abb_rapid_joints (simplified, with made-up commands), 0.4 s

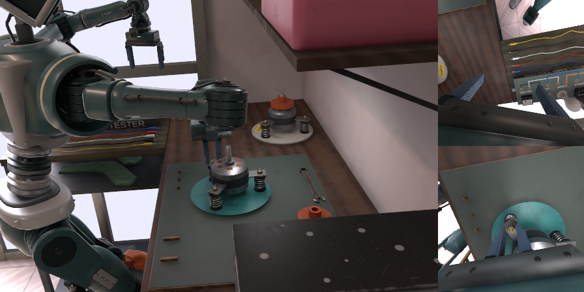R joints 87 59 -101 120 -99 79 7, 385 -237 893, 1 0 -100, 81 -58 0, 22. L joints 102 43 -86 96 -80 101 -100, 474 204 1082, 0 0 -100, -45 89 0, 110. Torso joints 400. Base. Camera -297 -1071 1455, 58 69 -44, 74 -67 -6
T_ROB_R: MoveAbsJ [86.6,59.3,-100.8,119.5,-98.6,78.7,6.8], v10, fine, tool0;
T_ROB_R: g_MoveTo 21.8;
T_ROB_L: MoveAbsJ [102.2,43.5,-85.8,95.6,-79.8,101.5,-99.8], v10, fine, tool0;
T_ROB_L: g_MoveTo 110.0;
Set_torso [399.9];
Set_base [0.0,0.0,0.0];

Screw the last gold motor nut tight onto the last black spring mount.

T_ROB_R: MoveAbsJ [87.3,58.9,-101.5,119.4,-98.4,78.7,-41.4], v10, fine, tool0;
Set_base [0.0,0.1,0.0];
